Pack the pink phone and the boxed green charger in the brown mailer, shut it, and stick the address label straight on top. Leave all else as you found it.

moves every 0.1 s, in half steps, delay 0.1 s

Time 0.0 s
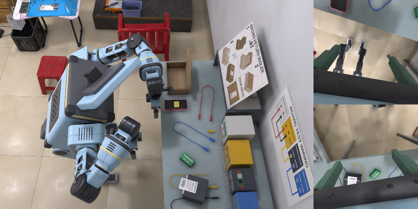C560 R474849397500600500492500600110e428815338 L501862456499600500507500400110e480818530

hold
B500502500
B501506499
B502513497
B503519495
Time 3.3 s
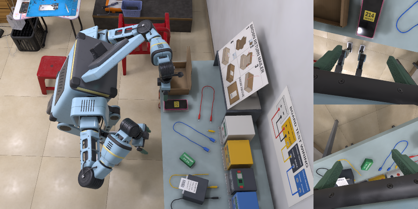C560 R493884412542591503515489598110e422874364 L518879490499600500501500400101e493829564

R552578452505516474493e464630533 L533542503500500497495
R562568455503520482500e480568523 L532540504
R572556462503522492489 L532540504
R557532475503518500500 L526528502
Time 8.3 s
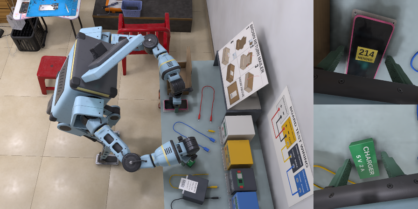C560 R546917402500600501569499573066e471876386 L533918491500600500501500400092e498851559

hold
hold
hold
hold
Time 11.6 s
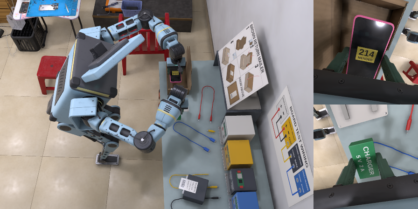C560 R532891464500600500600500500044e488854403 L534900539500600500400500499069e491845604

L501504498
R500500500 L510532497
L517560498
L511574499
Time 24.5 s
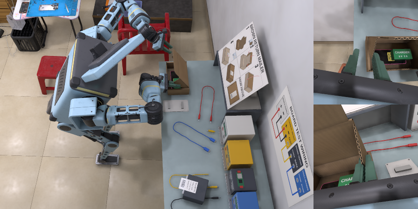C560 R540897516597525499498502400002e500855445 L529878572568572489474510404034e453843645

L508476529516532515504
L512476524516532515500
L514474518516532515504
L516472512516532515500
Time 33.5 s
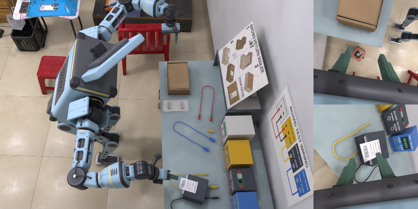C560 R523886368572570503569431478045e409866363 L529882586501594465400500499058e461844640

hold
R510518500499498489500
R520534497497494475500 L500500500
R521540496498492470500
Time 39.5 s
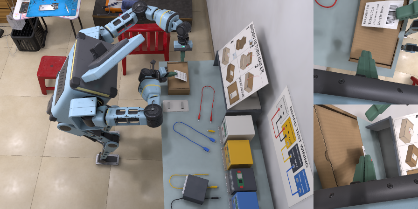C560 R534891533585540534542409500000e499853440 L546890556500594466400500500000e483843618

R494532505 L506528416
R493528502 L505528421e529506452
R492526501 L503534427e525506454
R493522500 L503540437
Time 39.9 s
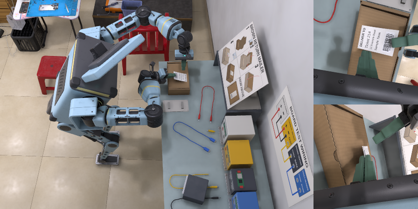C560 R533898534585540534543410500000e500857442 L547896538500594466400500501000e490845607

R496516499 L502544461
R500504500500500500512 L503534487
R500494500 L500520500
R500488500
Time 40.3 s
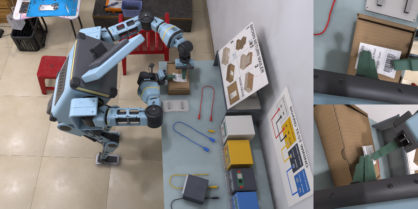C560 R532900534585540534543410500012e500859442 L548903531500594465400500500000e492848604

hold
hold
hold
R502500501
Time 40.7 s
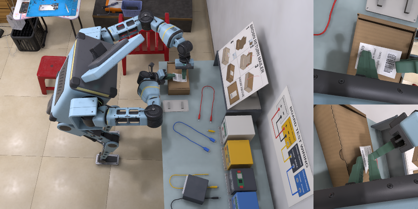C560 R532899534585540534543410500012e500858442 L548903531501594465400501500000e492848604

hold
hold
hold
R488494499 L499512502
R476488499
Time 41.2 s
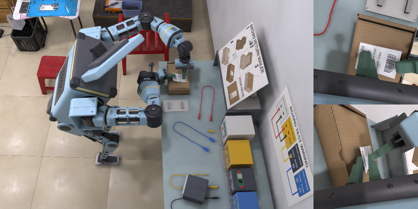C560 R531899534585540534543410500012e500858442 L548903531501594465400501500000e492848604

R470486500
R472484497 L499508502
R483476469500502510500e498474466 L499498502
R494468435500502523506e490460427 L494486501
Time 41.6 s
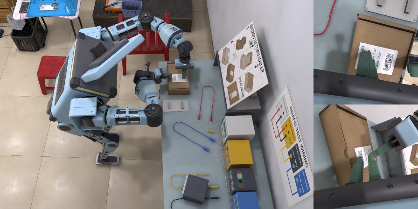C560 R525895533585541534544410500012e499855440 L548903531500594465400501500000e492848604

R502468418500500530500 L470482500
R506474414500500530508 L448490498
R507482412500500530500 L460514502
R508484413501500528506 L488528503e498506509
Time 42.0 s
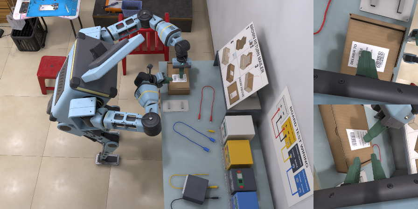C560 R525889518576556534559419500025e496849424 L542901531500594466400500500000e490846608

R510484412501500528500 L500524500
R508484418499500527500 L501508498
R505490448499500517500 L501496498
L496484499
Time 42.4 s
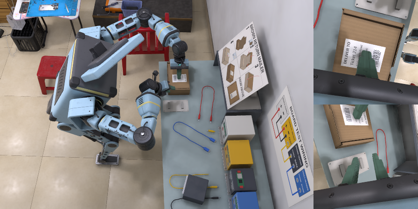C560 R527885497562571534576435499031e485846401 L540904531500594466400500500000e489846609

L472482501
R500500503500500500500 L449494501
L460514500e487494520
Re499492502 L486526499e497506508
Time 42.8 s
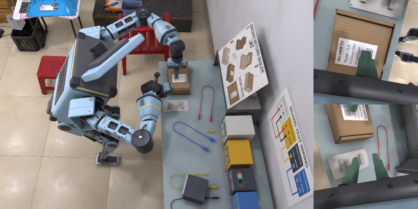C560 R527885497561572534576436499031e485846401 L533902531500594466400501500000e487845613

L500520500e502510501
L503510500e501504498
hold
hold
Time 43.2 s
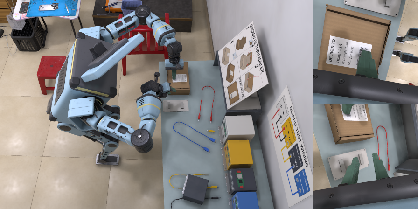C560 R527885497561572534577436499031e485845401 L532904531500594465400501500000e487845613

hold
hold
hold
R503504500
hold
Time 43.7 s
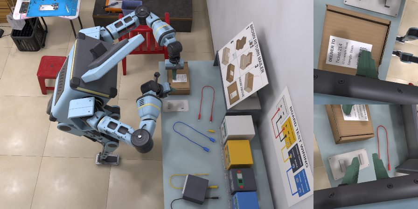C560 R527885497561572534576435499031e485845401 L532904531500594466400500500000e487845613

hold
hold
L503472512500500500510
L502440530500500500524
L501438558500500500500e472478537
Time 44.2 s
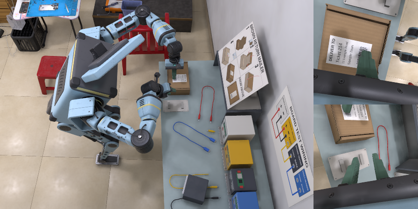C560 R527886497561572534577436499031e485845401 L533900533500594466400500500008e485843615

L497460583500500500527e464484548
L498470594
L499474597502500501522
L500472596
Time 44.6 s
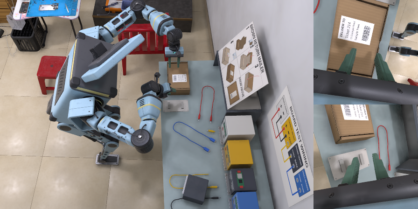C560 R527886497561572534576436499031e485845401 L533891551500594466400501500049e476842626

L499474590500500500500e462502539
L500484556e475496523
L499496517
hold
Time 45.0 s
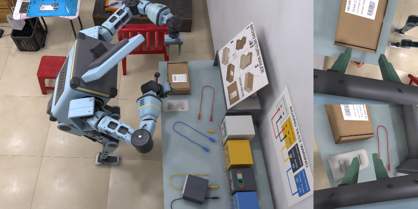C560 R527885497561572534576435499031e485845401 L533886567501594466400501500060e471842632

hold
R500500500 L500500500
hold
hold
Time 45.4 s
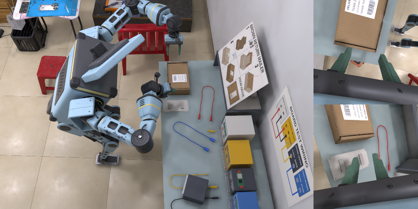C560 R527886497561572534576436499031e485845401 L533886566500594466400500500060e471842632

hold
hold
hold
hold
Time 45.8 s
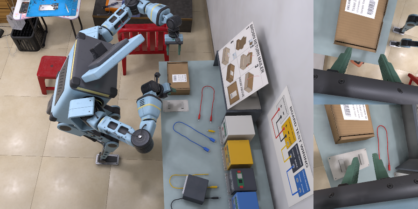C560 R527886497561572534576436499031e485845401 L533886566500594466400500500060e471842632

hold
hold
hold
hold
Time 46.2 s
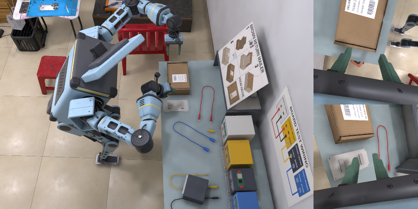C560 R527885497561572534576436499031e485845401 L533886566500594466400500500060e471842632

done
